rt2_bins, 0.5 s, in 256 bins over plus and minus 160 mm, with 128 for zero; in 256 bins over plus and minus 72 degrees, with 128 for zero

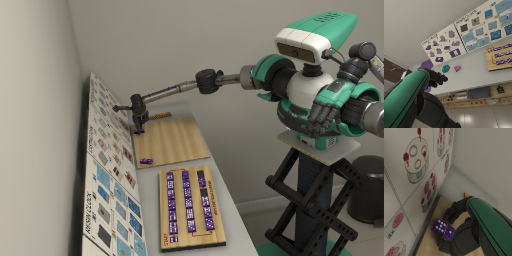R 449 -708 26, -1 -3 -100, -44 -90 3, 36, tips 15 21 124, 24 72 126, 6 73 125, -10 40 66, -22 40 59. L 340 332 419, 3 -1 -100, -100 -1 -3, 96, tips 15 12 123, 21 -106 124, 4 -106 125, -13 -107 122, -28 -104 102. Base. Camera 1195 1042 992, -46 -76 -46, -84 54 -7

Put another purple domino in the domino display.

0 128 128 127 128 128 128 202 128 136 128 128 123 129 128 123 128 128 128 128 128 128 128 128 128 128 128 128 128 0 128 128 128 128 128 128 128 128 128 128 128 128 128 128 128 128 128 128
